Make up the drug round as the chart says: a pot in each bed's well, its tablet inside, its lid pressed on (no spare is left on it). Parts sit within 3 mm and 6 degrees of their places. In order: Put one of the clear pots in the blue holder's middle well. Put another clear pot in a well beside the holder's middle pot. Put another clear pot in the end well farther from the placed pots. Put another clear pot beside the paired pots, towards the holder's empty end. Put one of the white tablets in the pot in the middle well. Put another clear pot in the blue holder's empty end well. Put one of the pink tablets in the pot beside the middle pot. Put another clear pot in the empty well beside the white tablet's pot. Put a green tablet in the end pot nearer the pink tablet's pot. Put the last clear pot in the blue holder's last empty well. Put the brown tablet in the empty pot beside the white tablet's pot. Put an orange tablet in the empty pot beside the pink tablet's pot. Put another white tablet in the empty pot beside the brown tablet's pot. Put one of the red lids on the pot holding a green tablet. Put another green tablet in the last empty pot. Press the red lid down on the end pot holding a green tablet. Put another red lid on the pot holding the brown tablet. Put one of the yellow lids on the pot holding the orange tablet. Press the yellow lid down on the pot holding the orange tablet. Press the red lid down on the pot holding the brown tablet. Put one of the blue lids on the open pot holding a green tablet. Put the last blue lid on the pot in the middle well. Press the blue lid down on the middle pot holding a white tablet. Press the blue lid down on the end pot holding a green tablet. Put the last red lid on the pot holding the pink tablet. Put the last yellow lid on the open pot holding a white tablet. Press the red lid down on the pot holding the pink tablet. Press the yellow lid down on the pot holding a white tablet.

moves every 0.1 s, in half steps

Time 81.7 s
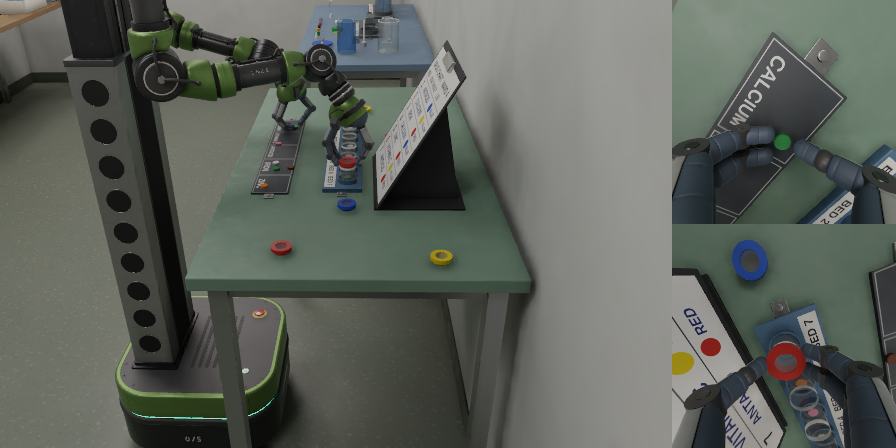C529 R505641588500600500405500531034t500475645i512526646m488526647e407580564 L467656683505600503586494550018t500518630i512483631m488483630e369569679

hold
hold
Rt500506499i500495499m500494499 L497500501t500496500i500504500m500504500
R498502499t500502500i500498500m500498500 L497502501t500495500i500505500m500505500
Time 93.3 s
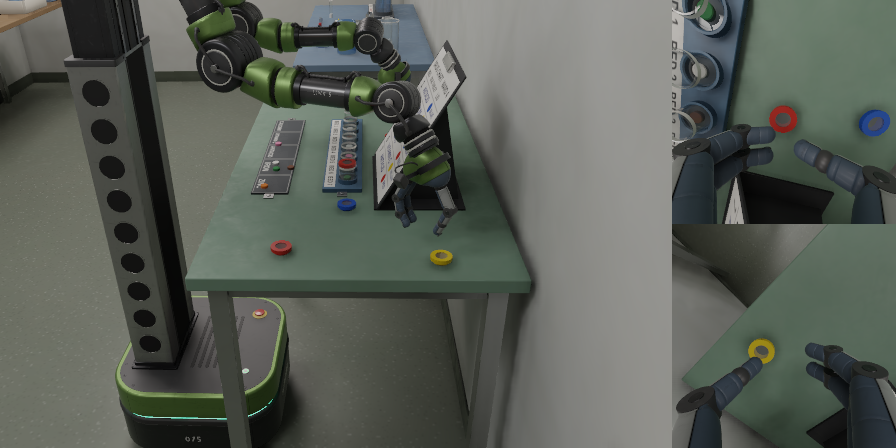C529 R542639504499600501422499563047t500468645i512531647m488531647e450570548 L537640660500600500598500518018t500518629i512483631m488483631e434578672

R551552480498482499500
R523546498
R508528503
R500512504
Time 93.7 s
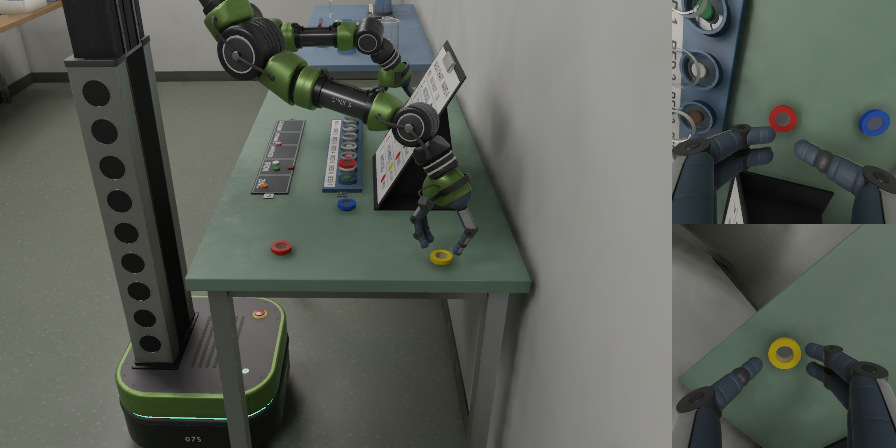C529 R549648501499600500417499556047t500468645i512531647m488531647e459564544 L537640660500600500598500518018t500518629i512483631m488483631e434578672

hold
hold
hold
hold
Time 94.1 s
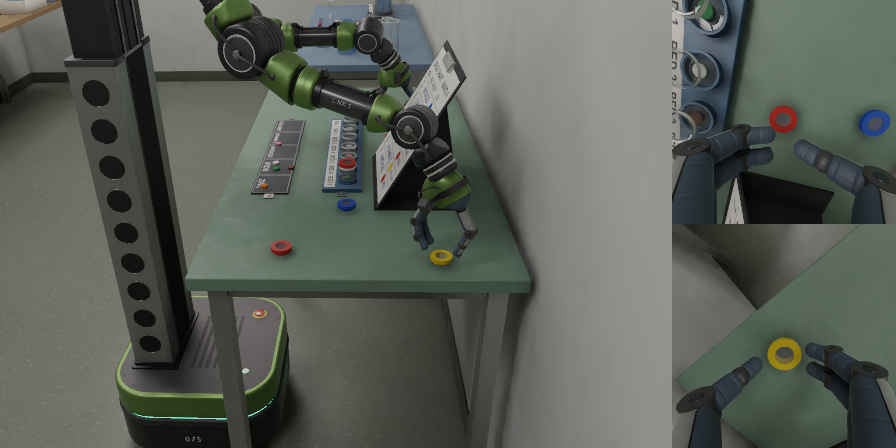C529 R549648502500600500417500556047t500468645i512531647m488531647e460564544 L537640660500600500598500518018t500518629i512483631m488483631e434578672

hold
R496496502
hold
hold
R498498503
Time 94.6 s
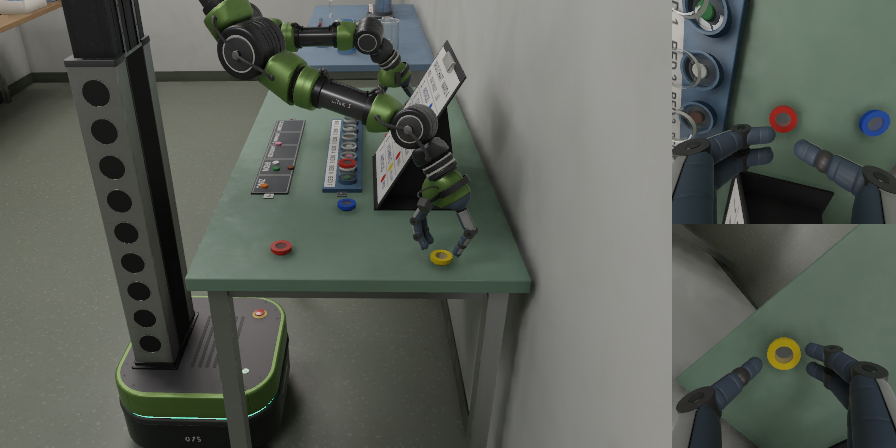C529 R549648502500600500417500556047t500468645i512531647m488531647e459564544 L537640660500600500598500518018t500518629i512483631m488483631e434578672

hold
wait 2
Lt500502503i500497502m500498502
Lt500515512i500486511m500486511
Lt500535518i500465517m500466517
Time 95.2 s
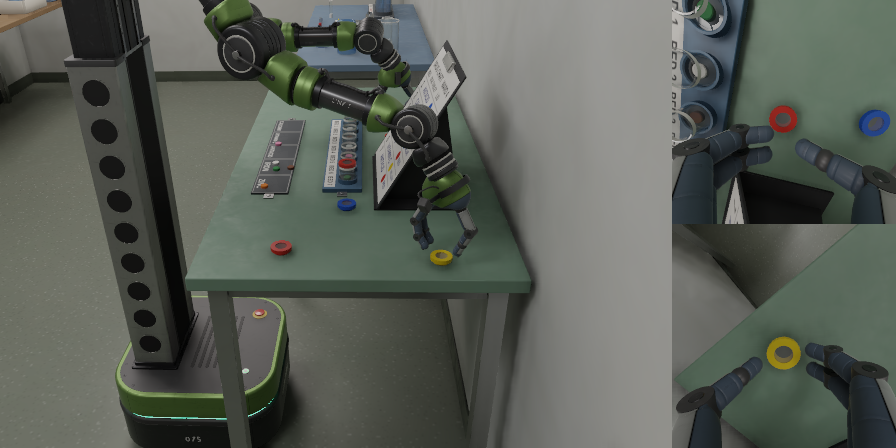C529 R549648502500600500417500556047t500468645i512531647m488531647e459564544 L537640660500600500598500518026t500522634i512479635m488479635e434578672

Lt500547513i500456514m500456514
Lt500540504i500462505m500462505
Lt500525498i500476499m500475499
Li500486498m500486498
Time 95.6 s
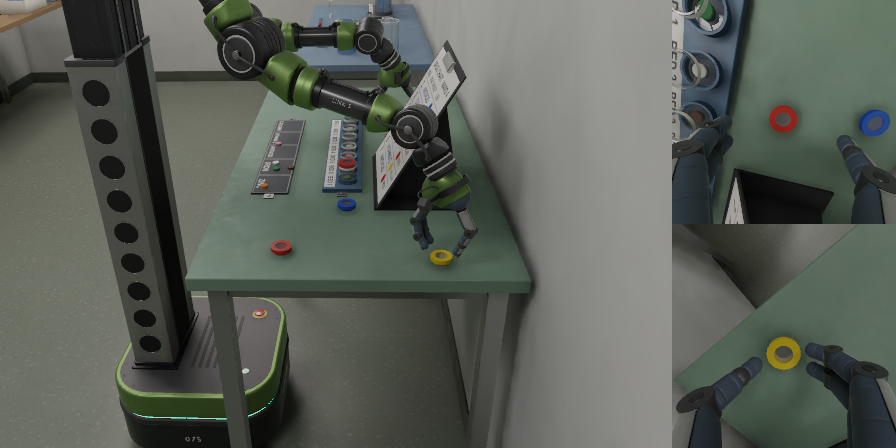C529 R549648502500600500417500556047t500468645i512531647m488531647e459564544 L537640660500600500598500518121t500571646i512433648m488433648e434578672

hold
hold
R500512500 L499504502t500491501i500509500m500509500
R502524501 L498508503t500487501i500512500m500512500
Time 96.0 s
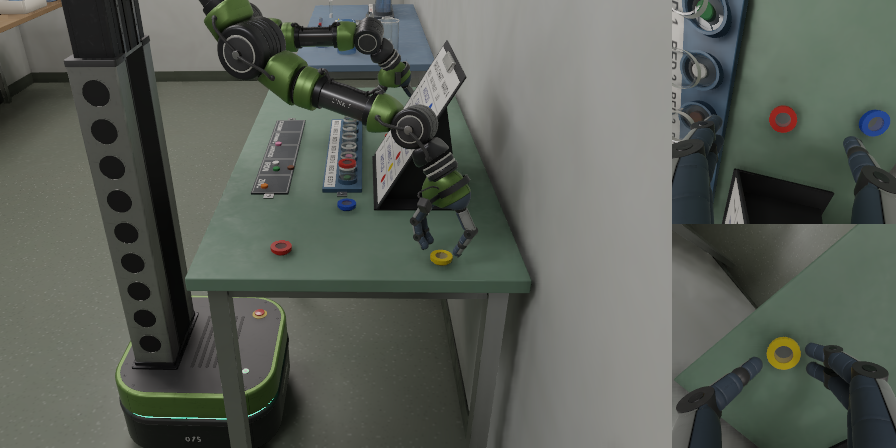C529 R549649502500600500417500556047t500468645i512531647m488531647e460564544 L537640660500600500598500518126t500573646i512428647m488428647e434578672

R502528501 L498514503t500488500i500510499m500510499
R502520501 L499520502t500490499i500510499m500509499
L499528502t500490499i500511499m500510499
L499532502t500489500i500512500m500511500
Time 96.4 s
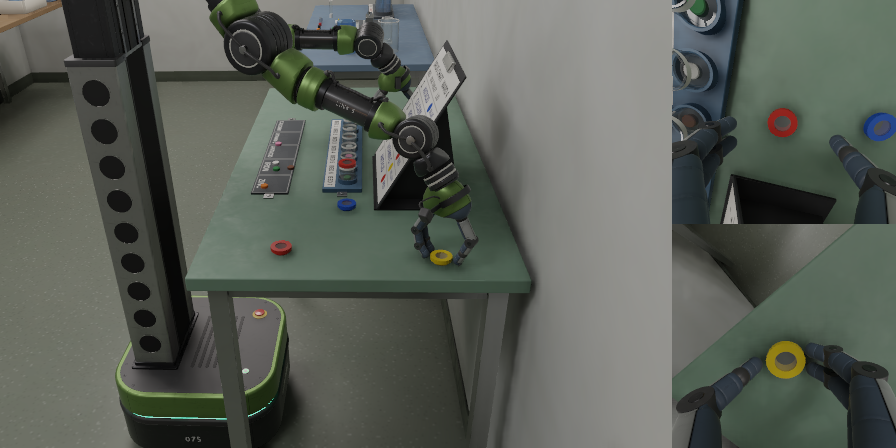C529 R550653502499600500417500556047t500468645i512531647m488531647e463561542 L537644661500600500598500518097t500558646i512443646m488443647e435578672

L497536501t500488500i500512500m500512500
L497540501t500488500i500513500m500512500
R496498502 L497538501t500489500i500512500m500512500
L499532502t500489500i500512500m500512500
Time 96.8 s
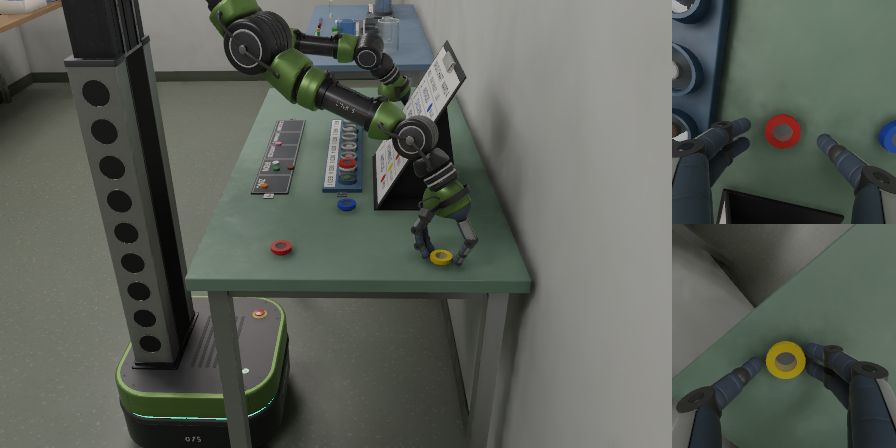C529 R550653502500600500417500556047t500468645i512531647m488531647e463561542 L537651661500600500598500518069t500543646i512458646m488457647e436578672

L499518502t500489500i500510500m500512500
Lt500491498m500507499
R497496501 Lt500498500i500502500m500502500
Lt500492498i500506499m500506499
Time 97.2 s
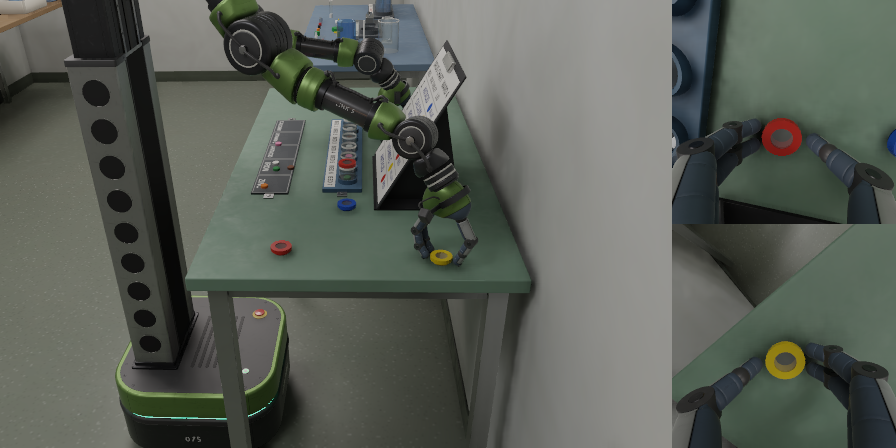C529 R550654502500600500417500556047t500468645i512531647m488531647e463561543 L537654661500600500598500518049t500533645i512467646m488467646e437578671

Lt500481495i500515497m500515497
Rt500504500i500496500m500496500 Lt500498500i500502500m500501500
Rt500505500i500495500m500495500 L499500502t500504502i500498501m500498501
R499500502t500505500i500495500m500495500 L499502502t500501502i500501501m500500501
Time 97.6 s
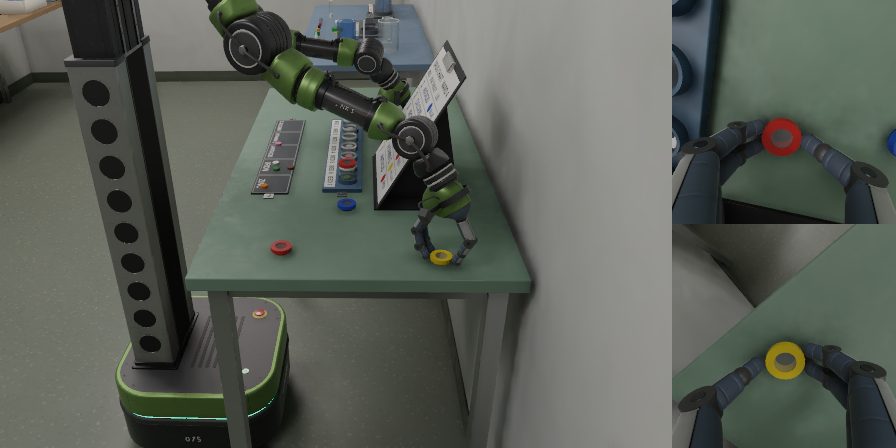C529 R550653502500600500417500556041t500471645i512528647m488529647e463561543 L537654661500600500598500518040t500528644i512471646m488471646e437578671

Rt500505500i500495500m500495500 Lt500495500i500504500m500505500
Rt500505500i500495500m500495500 Lt500491498i500507499m500507499
Rt500499500i500500499m500495500 Lt500501500i500501500m500501500
R494494501t500503499i500498499m500498499 L497494501t500498500i500502500m500501500
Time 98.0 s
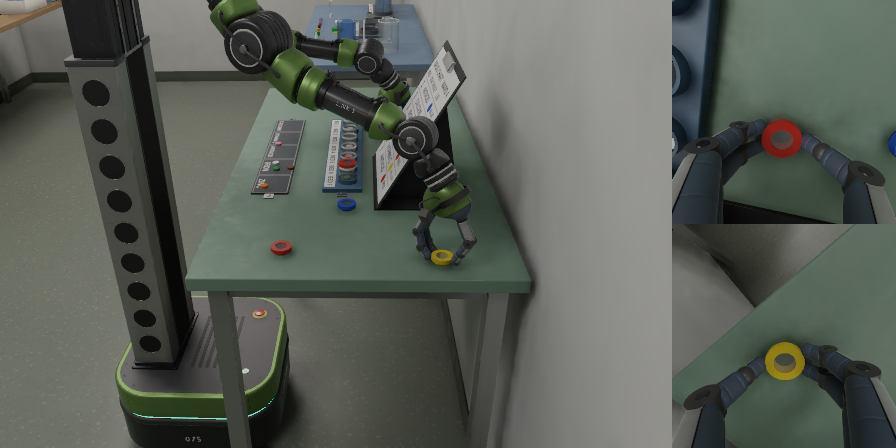C529 R550654502500600500417500556036t500473646i512526647m488525647e463561542 L537654661500600500598500518036t500526645i512473646m488473646e437578671

R492468502501506498500t500506498i500495499m500496499 L496470500t500495499i500504499m500504499
R486436503501514498500t500511497i500493499m500495498 L491442499t500491498i500506499m500506499
R463414509500524500500m500494498 L474420495
R436410521500532500500i500493498 L452414493t500492498i500506499m500507499
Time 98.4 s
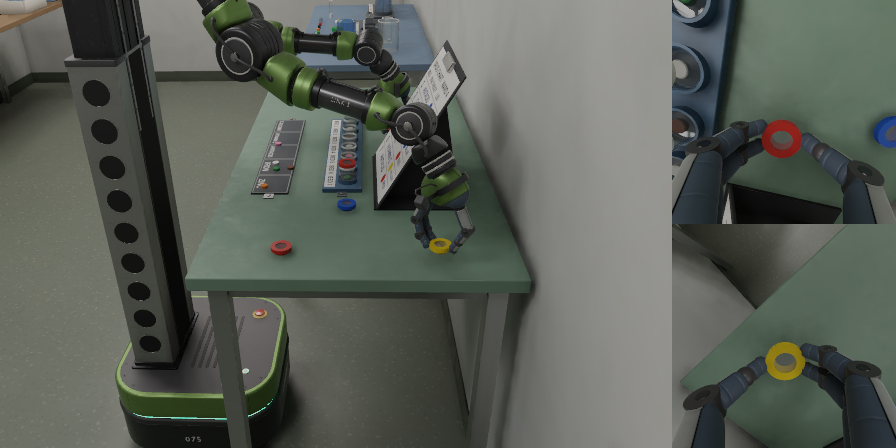C529 R548645502500600500422500562034t500475645i512526647m488525646e456566545 L536646660500600500598500518035t500525645i512474646m488473646e434578672

R417426544500536500500t500508498m500493498 L426430486502502501500
R411446564500534500500 L405452481
R414468585500530500500 L393478478
R423482598502526501500 L393494478
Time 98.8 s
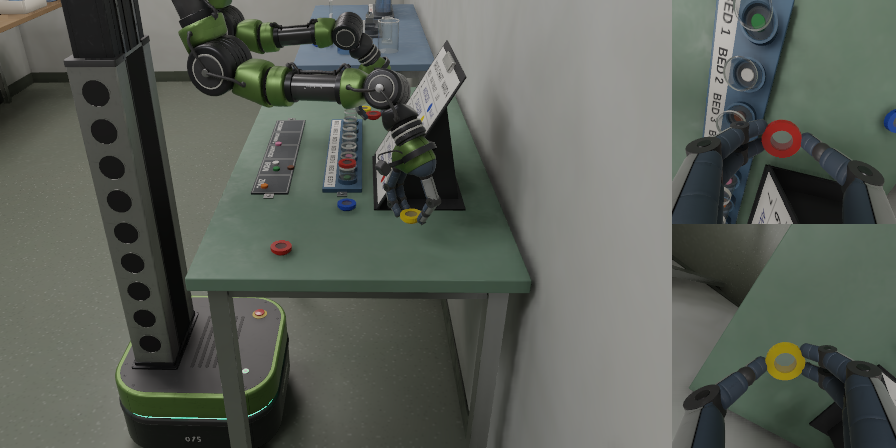C529 R533634512501600500436501577034t500475645i512525646m488525646e440575554 L521636657500600501599499517034t500525645i512474646m488473647e419580674

R432490609501520503500 L408504481
R442496612501516503500 L429510485
R448498617 L458514492
R453500617 L481514497
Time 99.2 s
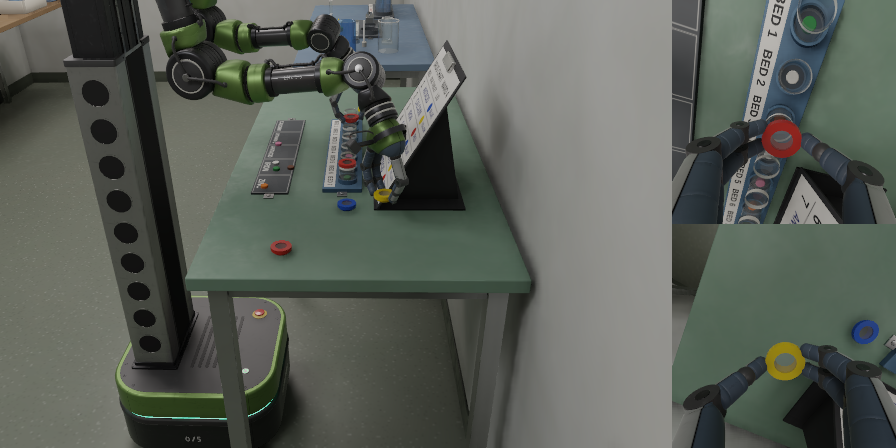C529 R522633531500600500445500583034t500475645i512525646m488525646e427579562 L507637654500600501599500517034t500525645i512474646m488473647e408580677

R459500619500496500500 L494510498
R461500620500488500500
R465500620502480501500
R467500621502476501500
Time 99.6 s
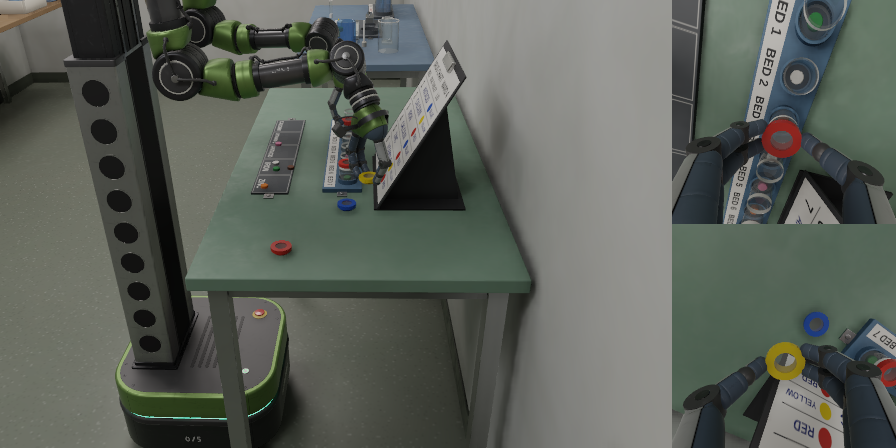C529 R515633553500600499440501580034t500475645i512525646m488525646e418580565 L507639654500600501599500517034t500525645i512474646m488473647e407580677

R470500621502470501500
R471498619502464501500
R474498614503460499500
R477500609503460499500
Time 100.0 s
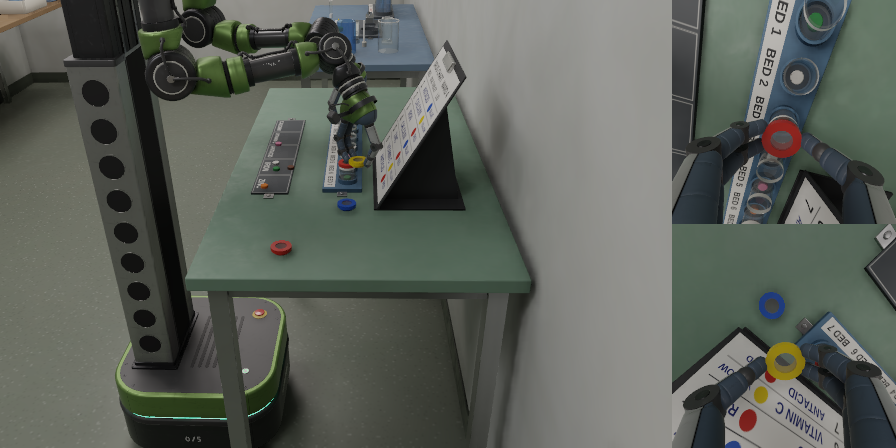C529 R510633574500600500425500566034t500475645i512525646m488525646e413580566 L507639654500600501599500517034t500525645i512474646m488473647e407580677

R480502601500460500500
R481502595500458500500
R484504592502458501500
R484508587503460499500
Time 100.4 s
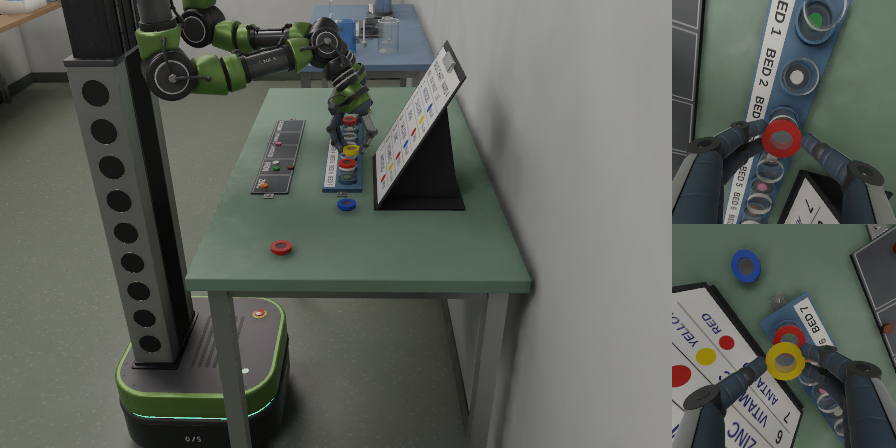C529 R507634591500600499411500545034t500475645i512525646m488525646e412580566 L507639654500600501599500517034t500525645i512474646m488473647e407580677

R487514580503462499500
R488520566503466499500
R493520541500478500500
R495518518500490500500
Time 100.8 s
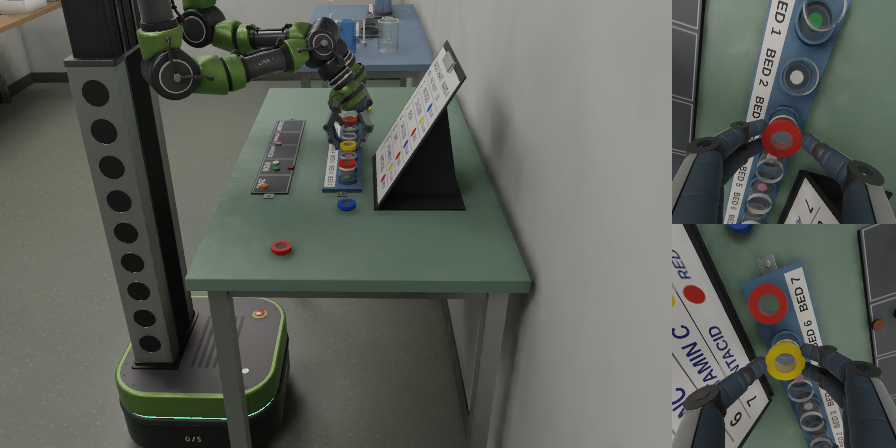C529 R505637604500600500403500525034t500475645i512525646m488525646e413580566 L507639654500600501599500517034t500525645i512474646m488473647e407580677

hold
hold
hold
hold
R498500499
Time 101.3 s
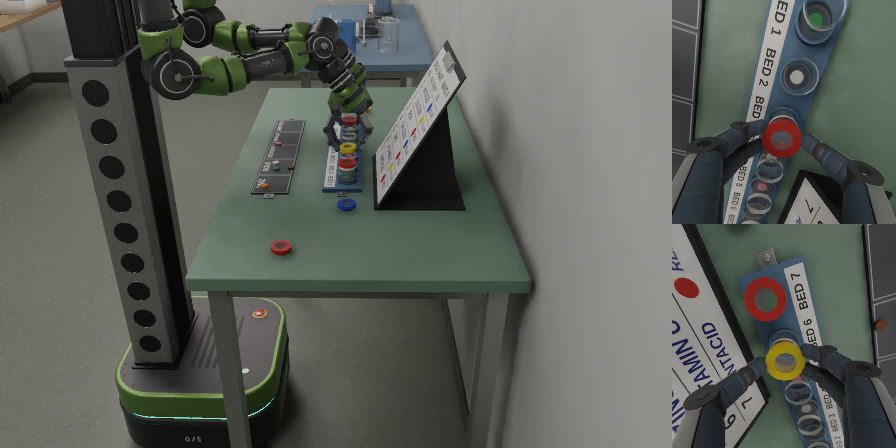C529 R505638604500600500403500524034t500475645i512525646m488525646e413580566 L507639654500600501599500517034t500525645i512474646m488473647e407580677

hold
R498508499 L499500502498500499500
R498514499 L501502503
R498518499 L501508503
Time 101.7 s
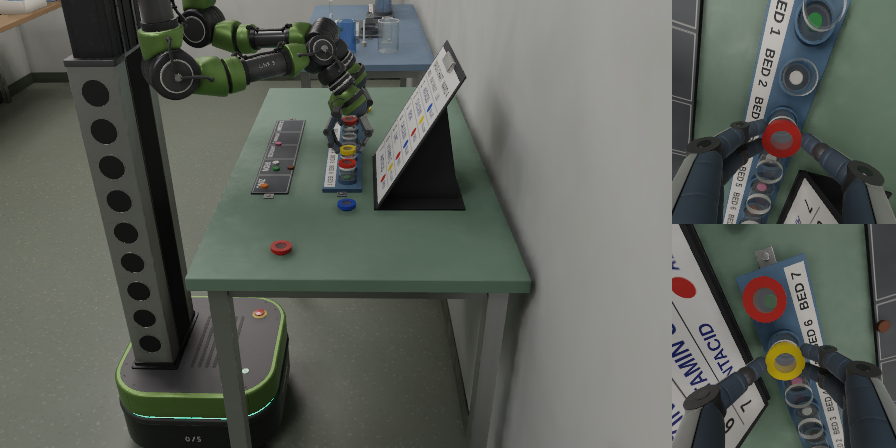C529 R505640604500600500403500524034t500475645i512525646m488525646e413580566 L507639654500600500599500517034t500525645i512474646m488473647e407580677

R498514499 L500512500
L498512499
L498510499
hold
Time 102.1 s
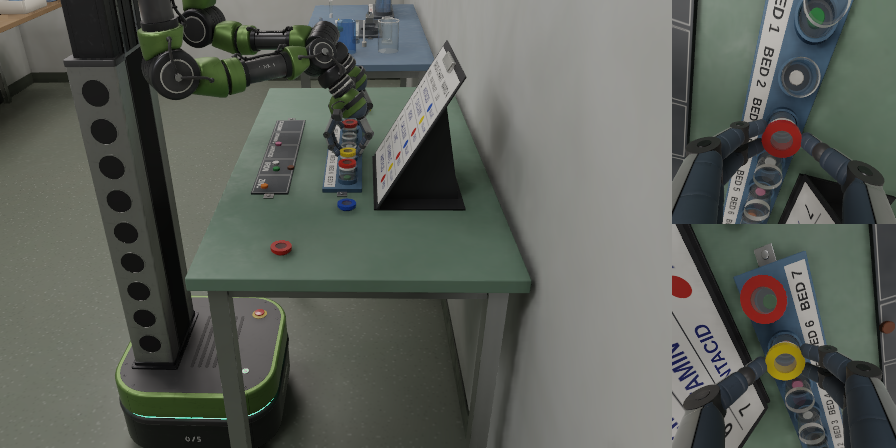C529 R505642604500600500403500524034t500475645i512525646m488525646e413580567 L507641654500600500599500517034t500525645i512474646m488473647e407580677

hold
hold
R498502499t500506499i500495499m500495499 L498500499t500495499i500505499m500506499
Rt500502500i500498500m500498500 Lt500498500i500502500m500502500
Rt500499500i500501500m500501500 Lt500501500i500499500m500499500
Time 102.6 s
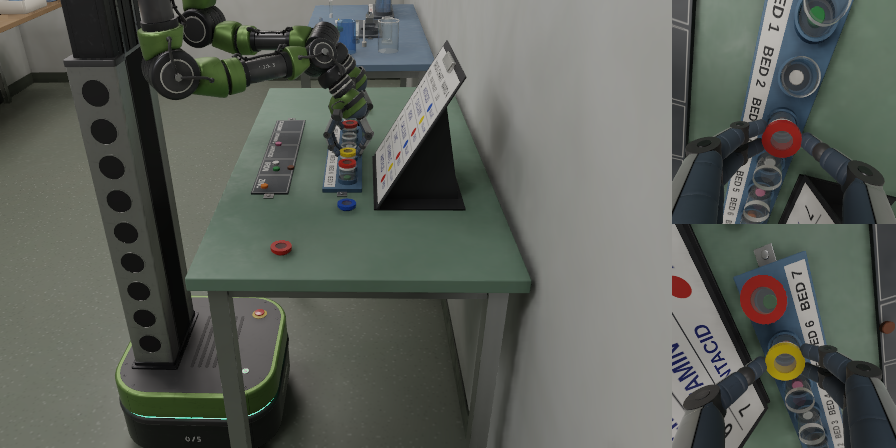C529 R505642604500600500403500524034t500474645i512525646m488525646e413580567 L507642654500600500599500517035t500526645i512474647m488473647e408580677

R498500499t500498500i500502500m500502500 Lt500502500i500498500m500498500
R498482499501500498500t500497500i500504500m500504500 Lt500503500i500496500m500496500
R501462498500500496500t500496500i500504500m500504500 Lt500504500i500496500m500496500
R512456496499500494500m500504500 L497500501t500504500
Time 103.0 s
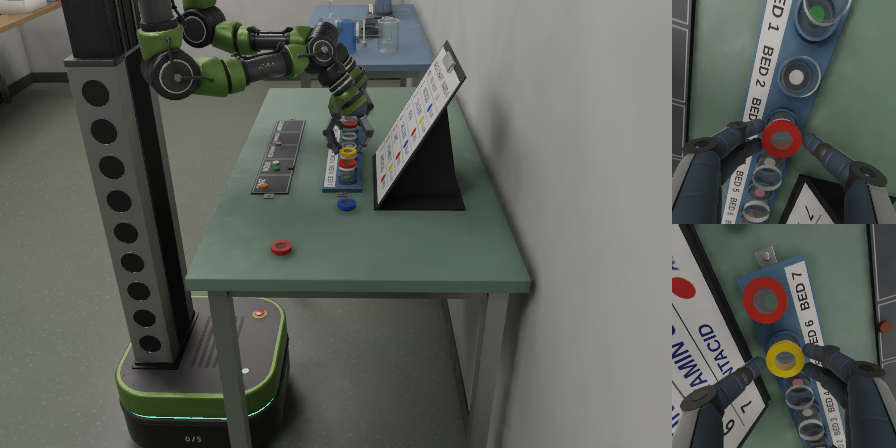C529 R505639604501600500403501525041t500471645i512529646m488528646e412580566 L507642654500600500599500517042t500529645i512471647m488469647e408580677

R524468492499500494500i500502500 Lt500503500i500498500m500499500
R535486490499500494500t500498500 Lt500502500
R537502491499500494500i500501500m500501500 L500496500
R525512495 L500478500t500501500
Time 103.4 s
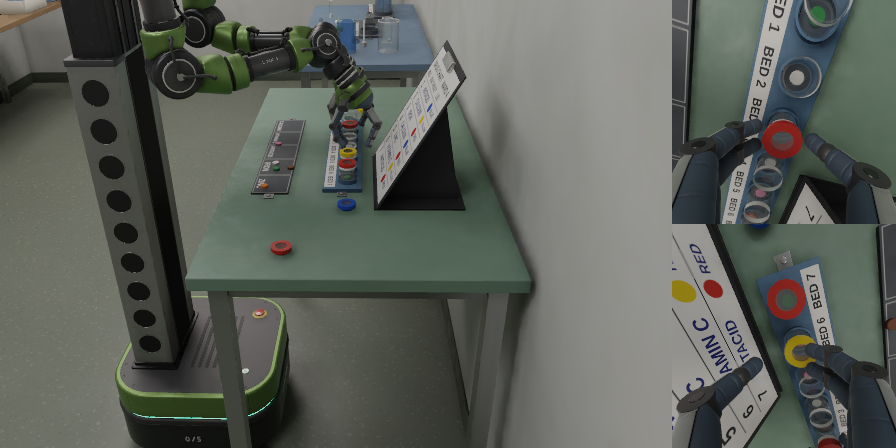C529 R511636602504600499403504524046t500468645i512531646m488531646e415580567 L507642654500600500599500517046t500532645i512469647m488468647e407580677

R512518496 L502460501500500496500
R501526498 L511458502
R498530499 L522472502502500494500
R496532500 L534488503502500494500
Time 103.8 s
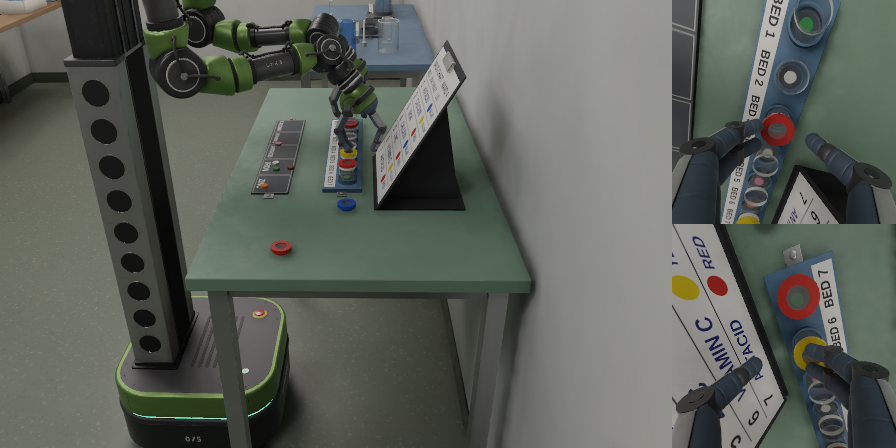C529 R513639602505600499403505524046t500468645i512530646m488530646e416580568 L509636655503600500599497517046t500532645i512469647m488468647e408580677

R496536500 L537502505
R498536499i500502502m500502502 L528514504499500497500
R499532497i500503503m500503503 L518522502
R499518497i500504504m500504504 L507528500
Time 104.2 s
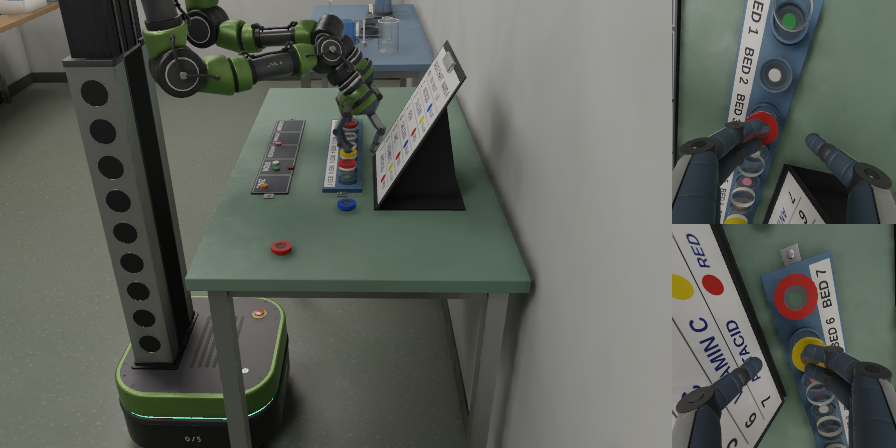C529 R512639602504600500403504524045t500468645i512529644m488529644e417580568 L514637655505600500598495517046t500532645i512469647m488468647e411580676

R499502497i500505504m500505504 L504534500
R499490497i500505504 L502534501
R498480499i500505503 L500538500
R500482500m500504501 L497538501
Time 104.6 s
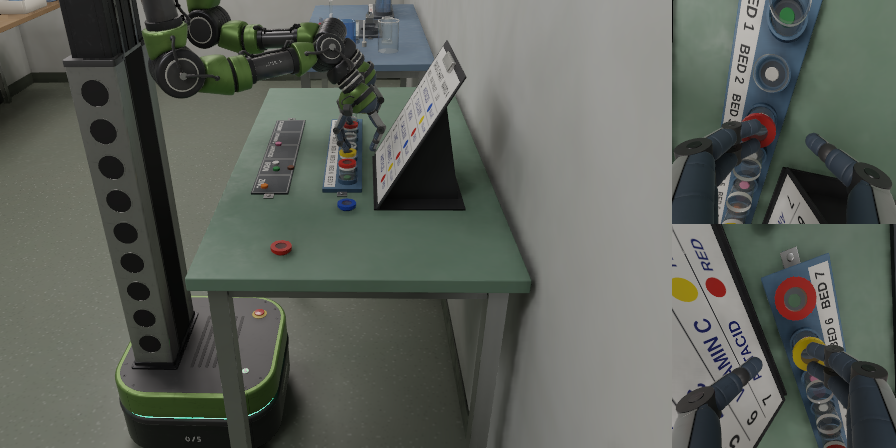C529 R512637602504600500403504524049t500468645i512534648m488533648e416580568 L514639655504600500599496517048t500532645i512468645m488467645e413580676

Ri500499499m500499499 L497534501m500502502
Ri500497498 L499520502i500501503
Rm500498499 L502504501m500501503
L502490501502498494500i500500503m500501503
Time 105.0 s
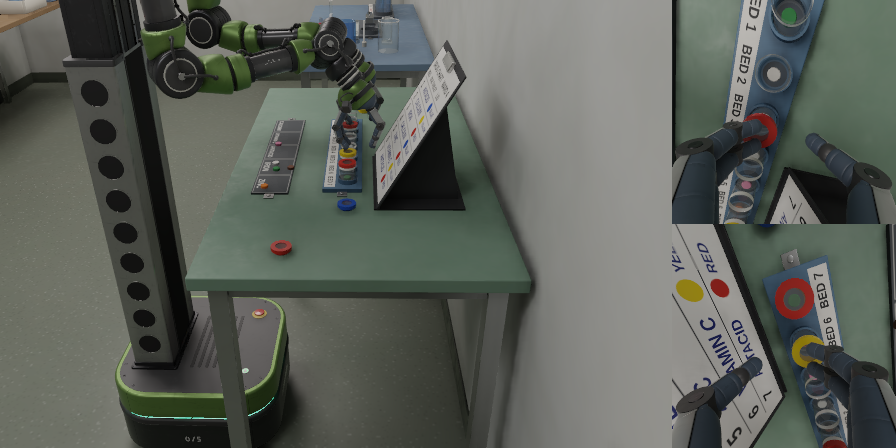C529 R512636602505600499403505524047t500468645i512532647m488532647e416580568 L514638655503600500599497516047t500532645i512468646m488468646e413581676

L500482500i500500503
L497482501
Li500501500
Li500501498m500500499
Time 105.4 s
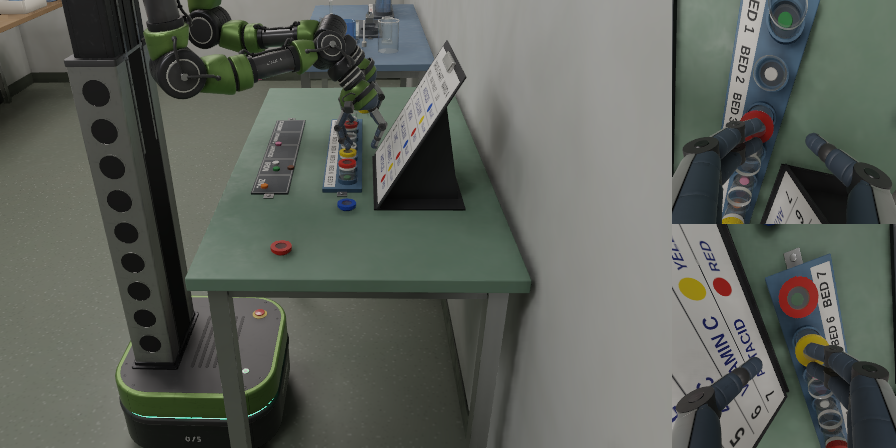C529 R513636602505600499403505524047t500468645i512531647m488532647e416580568 L515636655505600500598495517046t500532645i512468648m488469648e411581676

Li500500498
Lm500499499
hold
hold
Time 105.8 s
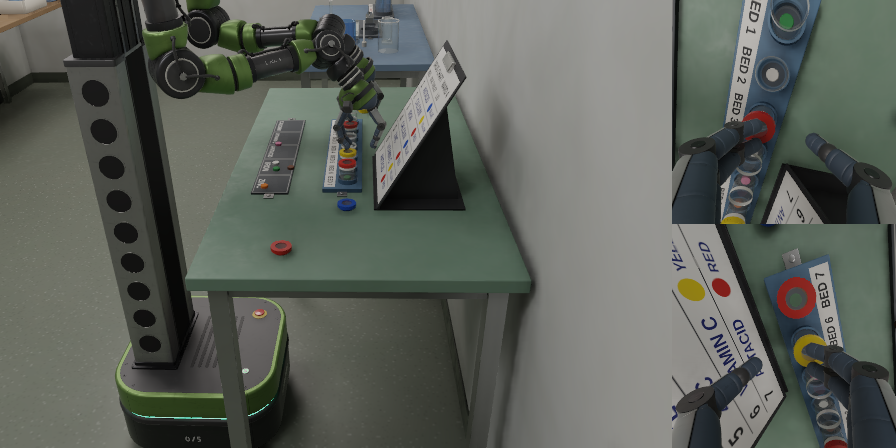C529 R513636602505600499403505524047t500468645i512531647m488532647e416580568 L514636655505600500598495517046t500532645i512469646m488469647e411580676

R498500499
R498500499
hold
hold
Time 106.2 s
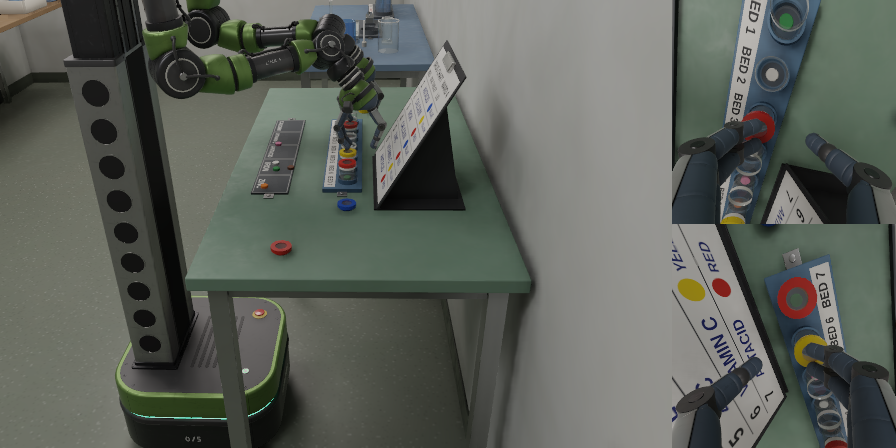C529 R513636602505600499403505524047t500468645i512531647m488532647e416580568 L514636655505600500598495517047t500532645i512468646m488468647e411580676

hold
R495490475500508500500 L527490506500498500500
R489480447499518502500 L556480513501496503500
R483478415499526502500 L588478519501494503500
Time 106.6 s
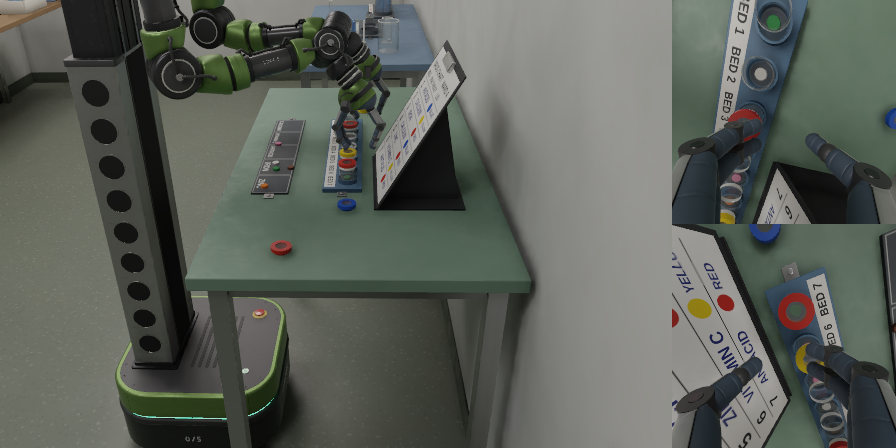C529 R512634597505600499405505531047t500468645i512531647m488532647e414580567 L521634657505600501598495518047t500532645i512468646m488468647e415580675

R480484399501530503500 L602484523501494503500
R476494389501534503500 L611490524501494503500
R476500387501534503500 L614494526499492502500
R475510388501534503500 L614498526499492502500
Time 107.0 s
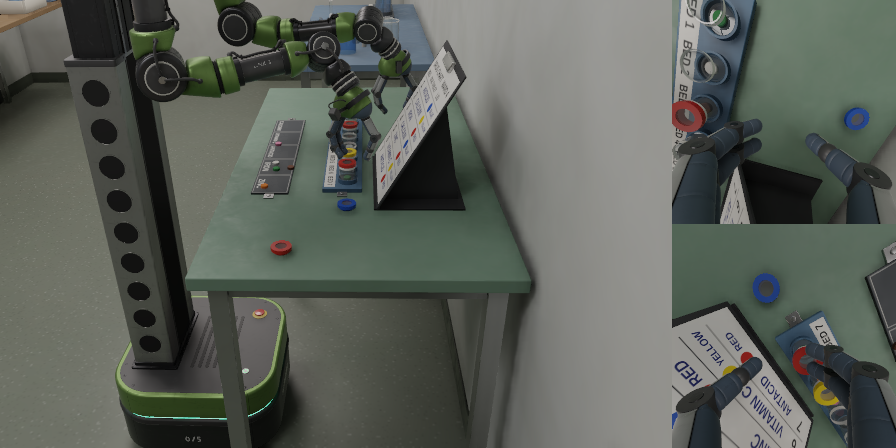C529 R508633577503600499413503549047t500468645i512531647m488532647e408580564 L541633661502600500597498523047t500532645i512468646m488468647e434578672

R477520392501534503500 L613502528499492502500
R479542403501534503500 L613510528500492500500
R483560420501532503500 L611520527500494500500
R487568446501528503500 L601540525500494500500
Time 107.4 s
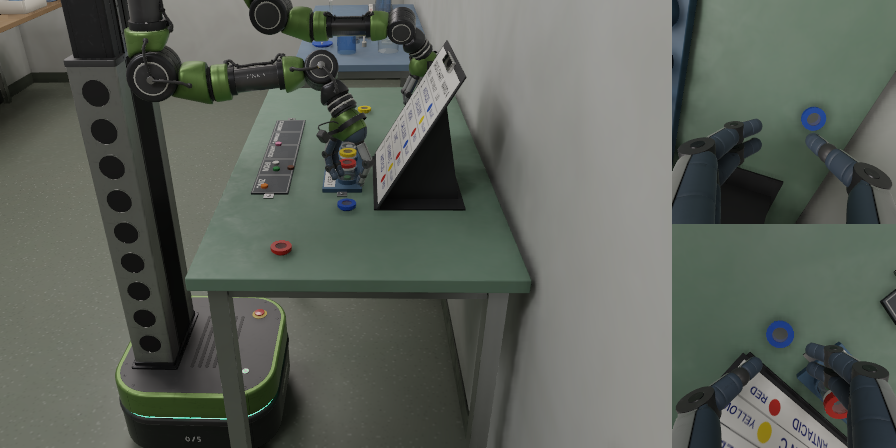C529 R505641560500600500425500566047t500468645i512531647m488532647e405580564 L561636666501600500596499527047t500532645i512468646m488468647e455571670

R492562468499522502500 L589556522499494502500
R496540488500514500500 L560564515499494502500
L534560510500494500500
L509542504
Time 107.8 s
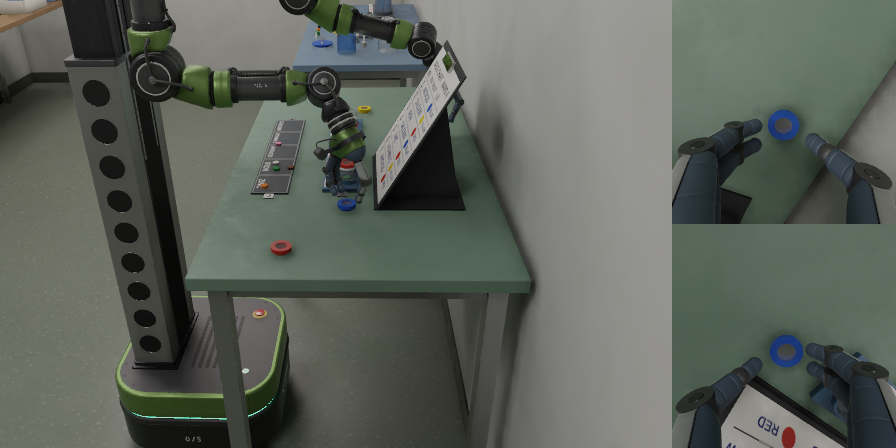C529 R505648558500600500431500572047t500468645i512531647m488532647e406580565 L572647669499600500595501531047t500532645i512468646m488468647e474559670

hold
hold
hold
hold
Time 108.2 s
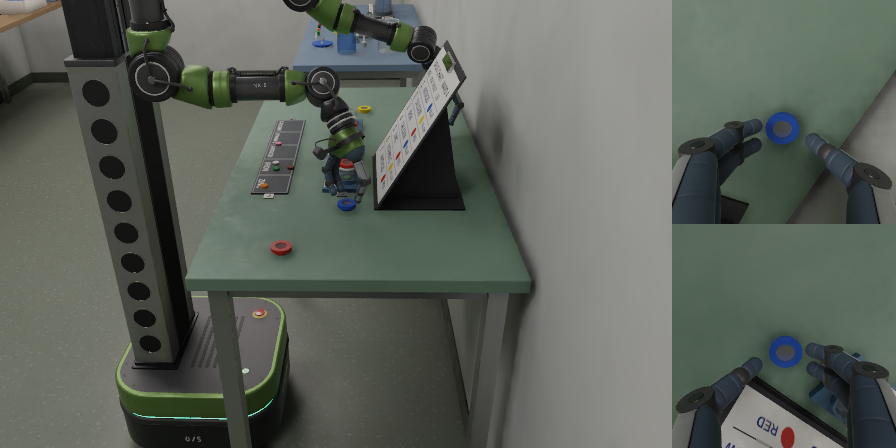C529 R504648558500600500430500572047t500468645i512531647m488532647e406580565 L572648669500600500595500531047t500532645i512468646m488468647e476557670

hold
hold
Re503508499 Le498510499
Re502516501 L496496500e493522500
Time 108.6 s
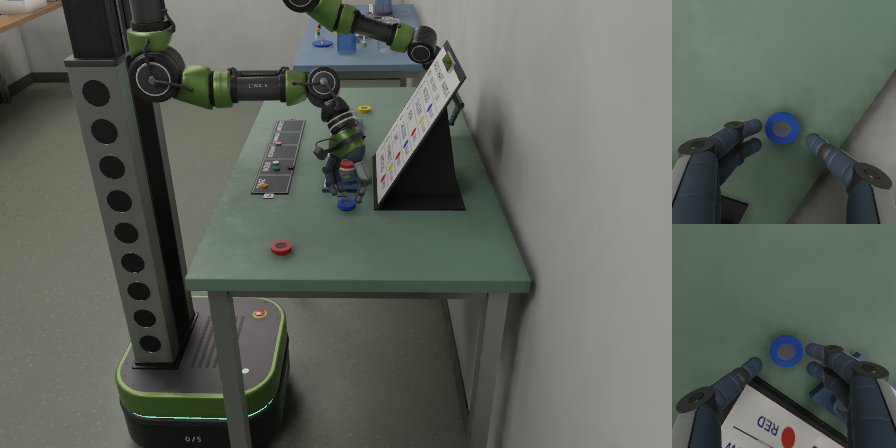C529 R504648558500600500430500572047t500468645i512531647m488532647e406581565 L572648669500600500595500531047t500532645i512468646m488468647e476557670

Re500524500 Le488534500
Re500528500 Le487538501
Re502534501 Le487544501
R498496499e502540501 Le487550501
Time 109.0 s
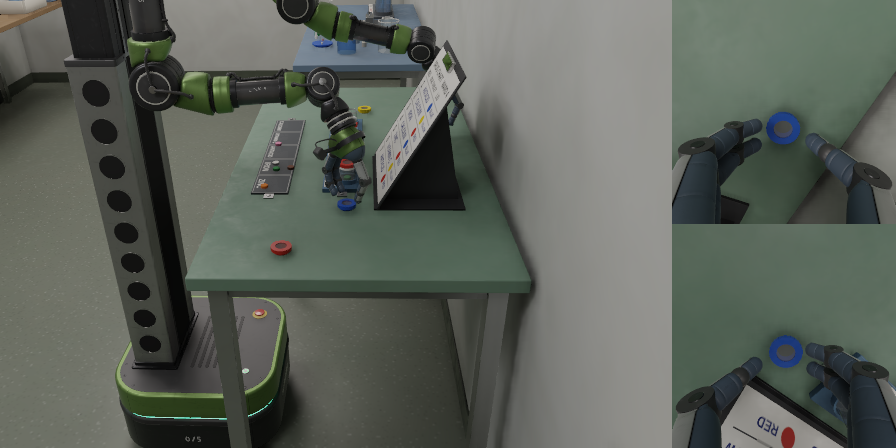C529 R504648558500600500430500572047t500468645i512531647m488532647e406585565 L572648668500600500595500531047t500532645i512468646m488468647e473564670

Re503546499 L500496500e489554502
Re503548499 Le490556501
Re504550500 Le492556502
Re507550500 Le493556500
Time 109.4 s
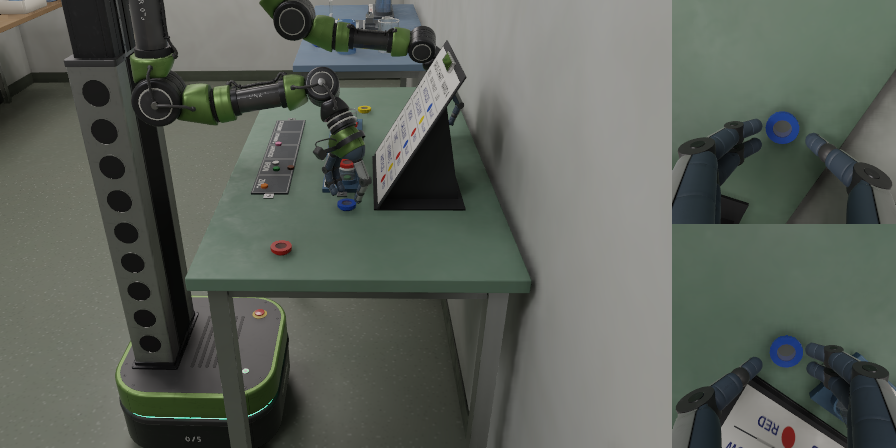C529 R504648558500600500430500572047t500468645i512531647m488532647e405594565 L572648668500600500595500531047t500532645i512468646m488468647e470575670

Re507552500 Le494554501
Re509552501 Le497554501
Re512552500 Le497552501
R499500502e512552500 Le500550500
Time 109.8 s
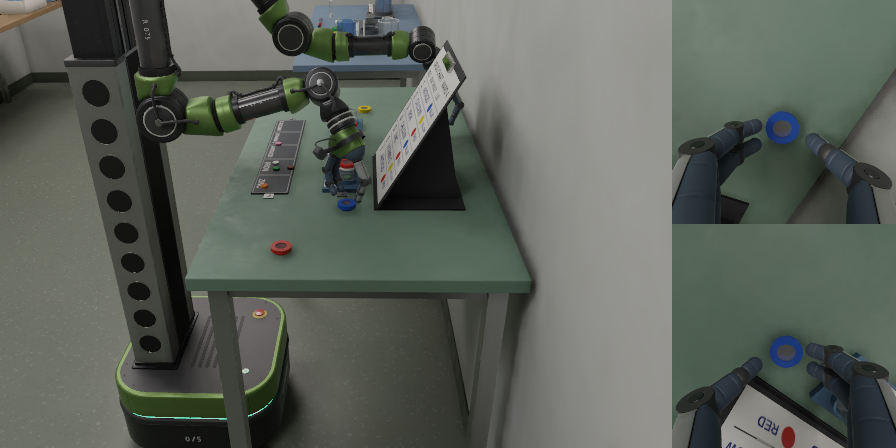C529 R504648558500600500430500572047t500468645i512531647m488532647e406603565 L572648668500600500595500531047t500532645i512468646m488468647e469585670

Re512550500 Le502548501
Re513544501 Le503542499
Re512540500 L497500501e504536500
Re512532500 Le504528500
